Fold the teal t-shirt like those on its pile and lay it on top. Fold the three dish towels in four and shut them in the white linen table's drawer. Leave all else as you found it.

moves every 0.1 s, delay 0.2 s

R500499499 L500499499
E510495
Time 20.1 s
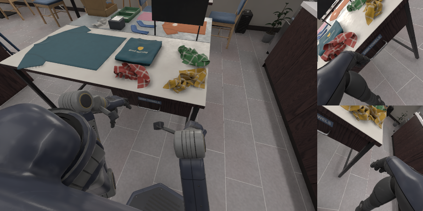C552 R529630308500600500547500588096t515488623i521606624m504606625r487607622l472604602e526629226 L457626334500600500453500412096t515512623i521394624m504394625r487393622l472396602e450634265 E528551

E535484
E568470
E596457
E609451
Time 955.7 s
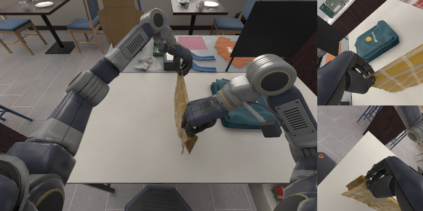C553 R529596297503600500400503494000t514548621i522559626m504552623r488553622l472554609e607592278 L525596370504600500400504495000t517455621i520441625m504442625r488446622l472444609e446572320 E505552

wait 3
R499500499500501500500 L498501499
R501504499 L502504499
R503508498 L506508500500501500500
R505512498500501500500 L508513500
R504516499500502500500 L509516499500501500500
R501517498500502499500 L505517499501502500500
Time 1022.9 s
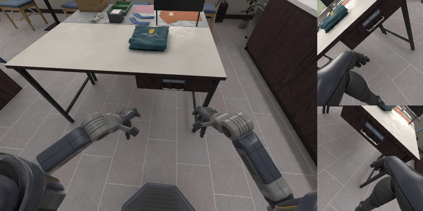C553 R547638329492600506488493599096t515488623i521605624m504606625r487607622l473602603e594622241 L470637325509599505472507404096t515512623i521394624m504393625r487394622l472397603e394609256 E505552

hold
hold
hold
hold
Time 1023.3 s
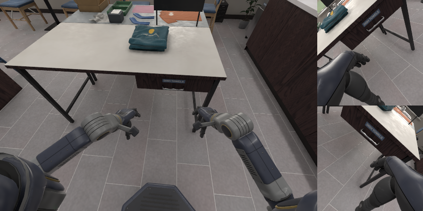C553 R547638329492600506488493599096t515488623i521605624m504606625r487607622l473602603e594622241 L470637325509599505472507404096t515512623i521394624m504393625r487394622l472397603e394609256 E505552

done
